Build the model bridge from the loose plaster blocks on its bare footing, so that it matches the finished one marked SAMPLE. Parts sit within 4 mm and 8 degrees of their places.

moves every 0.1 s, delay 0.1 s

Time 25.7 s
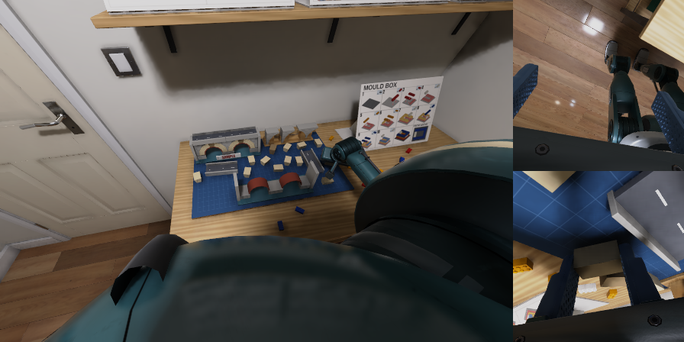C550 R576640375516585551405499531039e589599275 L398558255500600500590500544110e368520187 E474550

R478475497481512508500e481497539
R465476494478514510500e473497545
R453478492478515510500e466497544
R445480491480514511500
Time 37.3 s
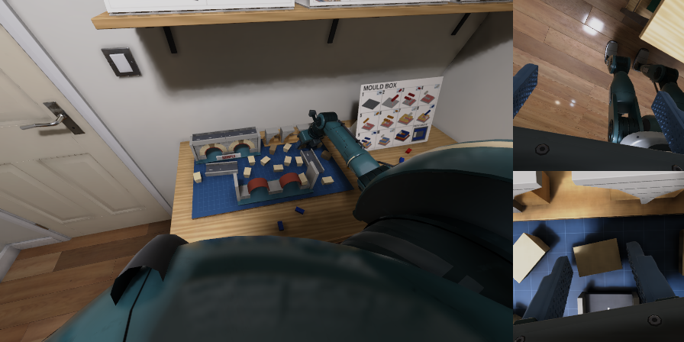C550 R549643404484590541593500537053e573590308 L398559255500600500590500544110e368520187 E474550

R500504501
R500502501
hold
hold
hold
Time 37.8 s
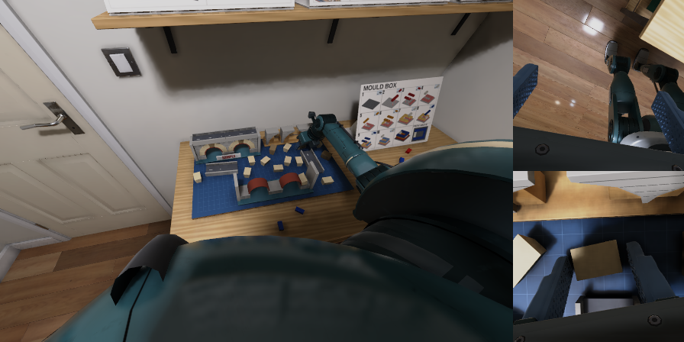C550 R549644405484590541593500536053e572590308 L398559255500600500590500544110e368520187 E474550

R500500500500500500482
hold
hold
hold
hold
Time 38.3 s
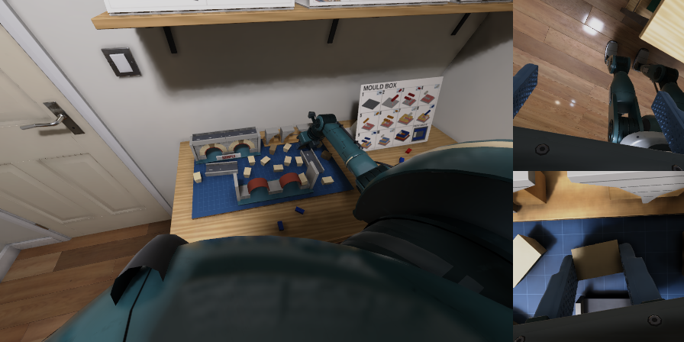C550 R549644405484590541593500536039e572590308 L398559255500600500590500544110e368520187 E474550

hold
R500495500499501500500
R500487499499502500500
R500480498497508499500
R500477494492516497500
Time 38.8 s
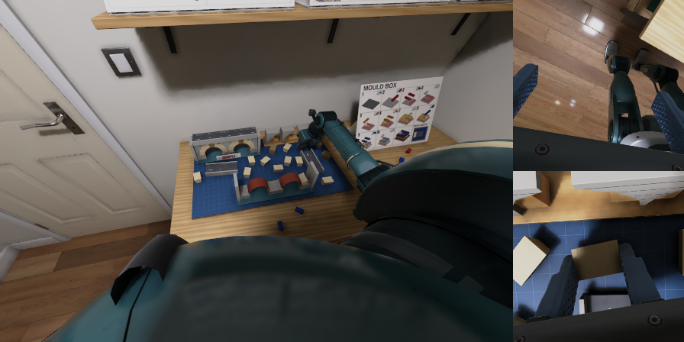C550 R550640404487591540595500531039e573589308 L398559255500600500590500544110e368520187 E474550

R498473489488522497500
R496469481487525498500
R494466473486526500500
R493464467486526501500
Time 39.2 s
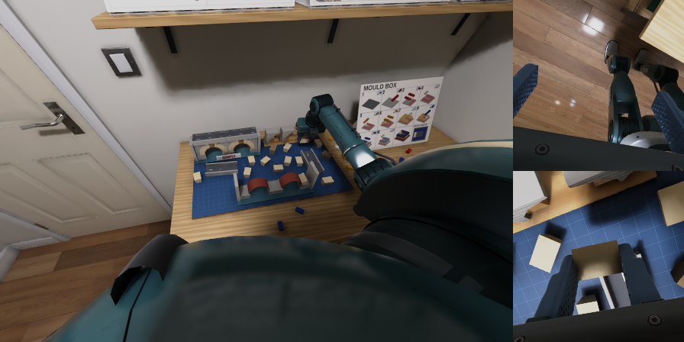C550 R548628398499596528600500502039e571587311 L398559255500600500590500544110e368520187 E474550

R493465463486526502500
R492466459486527503500
R491469457486527505500e510494501
R490473455487527506500e534480499
